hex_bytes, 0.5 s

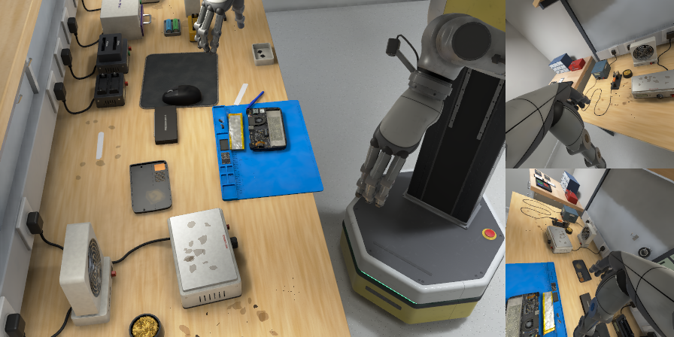R -67 705 1082, 0 100 0, -61 0 -79, 104, tips 9 -10 133, 25 112 135, 7 113 135, -11 113 131. L 214 663 611, 0 100 0, 61 0 79, 104, tips 9 10 133, 25 -112 135, 6 -113 135, -11 -113 131. Camera 1001, -1 73 68, 100 1 0

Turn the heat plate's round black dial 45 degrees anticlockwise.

7FF80280E800800800000800800800800800800800800800800800800801801648800800800000800800800800800800800800800800800800
